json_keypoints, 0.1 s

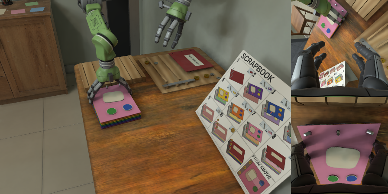R 599 -194 27, 0 0 -100, -8 100 0, 126, tips 18 -86 138, 18 85 139, -18 85 139, -18 -87 138. L 616 45 250, 17 -45 -88, -63 64 -45, 78, tips 18 47 151, 18 -46 150, -18 -46 150, -18 46 150. Base. Camera 1465 -312 654, -77 25 -59, 31 95 0
{"right": {"points": [599.3, -193.2, 147.0, 604.6, -266.6, 27.4, 593.6, -120.9, 26.7], "thumb": [18.5, -86.3, 138.4], "index": [18.4, 85.2, 139.0], "middle": [-18.4, 85.2, 139.0], "ring": [-18.4, -86.8, 138.1]}, "left": {"points": [595.1, 98.9, 355.7, 585.2, 76.4, 228.5, 646.2, 14.1, 272.2], "thumb": [17.9, 47.3, 150.8], "index": [18.4, -46.2, 150.3], "middle": [-18.4, -46.0, 150.4], "ring": [-18.4, 45.9, 150.5]}, "base": [0.0, 0.0, 0.000]}

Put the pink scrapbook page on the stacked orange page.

{"right": {"points": [599.6, -193.2, 146.7, 604.6, -266.6, 27.0, 593.4, -120.9, 26.4], "thumb": [18.5, -58.4, 147.6], "index": [18.4, 37.3, 150.1], "middle": [-18.4, 39.2, 150.0], "ring": [-18.4, -36.8, 150.1]}, "left": {"points": [595.3, 98.8, 355.6, 570.1, 91.8, 217.6, 661.6, -1.5, 283.0], "thumb": [18.9, 73.4, 147.2], "index": [18.4, -74.2, 146.3], "middle": [-18.4, -74.0, 146.4], "ring": [-18.4, 73.9, 146.5]}}
